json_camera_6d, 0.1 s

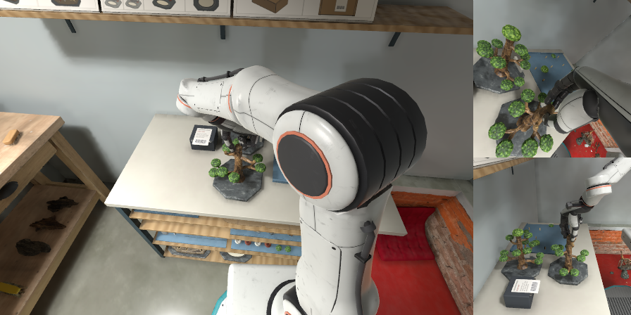R 6 -43 778, 0 65 76, 89 -34 30, 20, tips 21 45 177, 34 87 179, 9 87 178, -14 57 94, -31 55 84. Base. Camera 786, 0 -65 -76
{"arm": {"position": [0.006, -0.043, 0.778], "rotation": [-0.453, -0.675, 0.582, 0.891, -0.343, 0.297], "gripper": 0.020, "thumb": [0.021, 0.045, 0.177], "index": [0.034, 0.087, 0.179], "middle": [0.009, 0.087, 0.178], "ring": [-0.014, 0.057, 0.094], "little": [-0.031, 0.055, 0.084]}, "base": [0.000, 0.000, 0.000]}

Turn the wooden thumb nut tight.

{"arm": {"position": [0.007, -0.044, 0.778], "rotation": [-0.190, -0.745, 0.640, 0.982, -0.141, 0.128], "gripper": 0.004, "thumb": [0.022, 0.055, 0.174], "index": [0.033, 0.081, 0.177], "middle": [0.009, 0.085, 0.177], "ring": [-0.014, 0.057, 0.090], "little": [-0.030, 0.056, 0.081]}, "base": [0.000, 0.000, 0.000]}
